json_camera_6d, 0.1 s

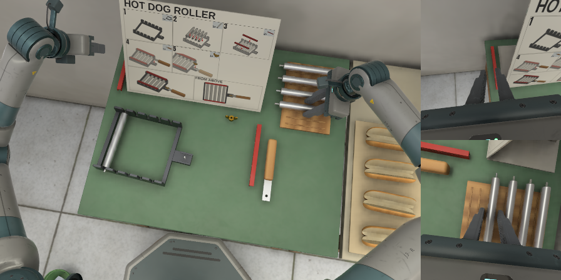R 297 -98 1111, -30 19 94, 16 -96 24, 33. L -317 -253 1018, 22 -17 96, 97 9 -21, 23. Base. Camera 1911, -1 -30 -96
{"right": {"position": [0.297, -0.098, 1.111], "rotation": [-0.941, -0.226, -0.253, 0.164, -0.956, 0.245], "gripper": 0.033}, "left": {"position": [-0.317, -0.253, 1.018], "rotation": [0.049, -0.981, -0.185, 0.974, 0.088, -0.209], "gripper": 0.023}, "base": [0.000, 0.000, 0.000]}

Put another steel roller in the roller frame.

{"right": {"position": [0.298, -0.098, 1.111], "rotation": [-0.941, -0.226, -0.253, 0.164, -0.956, 0.244], "gripper": 0.011}, "left": {"position": [-0.317, -0.253, 1.018], "rotation": [0.049, -0.982, -0.185, 0.974, 0.088, -0.210], "gripper": 0.023}, "base": [0.000, 0.000, 0.000]}
